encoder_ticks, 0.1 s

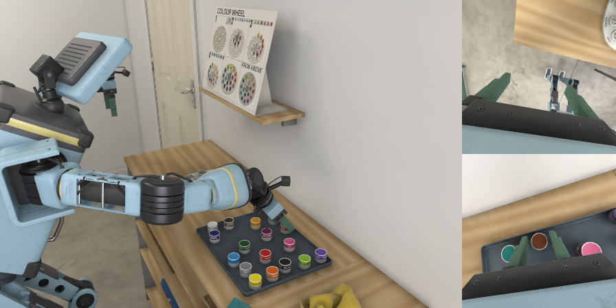R joints 123 52 -107 82 -113 47 46, 698 -388 33, 59 -5 -81, -7 -100 0, 42. L joints 155 74 -89 124 -61 112 -124, 348 346 264, 0 0 -100, 0 -100 0, 110. Torso joints 364. Base. Camera 100 -1290 717, 39 83 -39, 90 -44 -4
3445,2639,827,2976,767,2582,2576,42,3809,2891,1034,3464,1350,3321,638,110,364,0,0,2048

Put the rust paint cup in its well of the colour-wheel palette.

3445,2639,827,2977,767,2582,2577,3,3809,2891,1034,3464,1350,3321,638,110,364,0,0,2048
